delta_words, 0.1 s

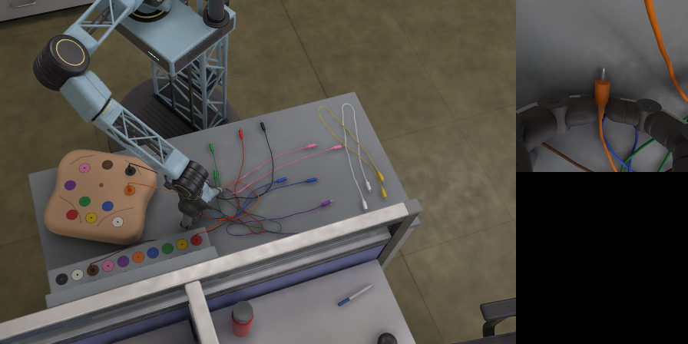R -86 1804 822, 5 100 7, 47 -9 88, 5, tips 0 -16 157, 30 109 170, 0 13 160, -30 107 170. Base. Camera 1811, 5 88 48, 100 -6 0

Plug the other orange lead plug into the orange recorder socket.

R left 3 up 17 tipaway 0 close 5t500509495i500505497m500485492r500498501 B500500500
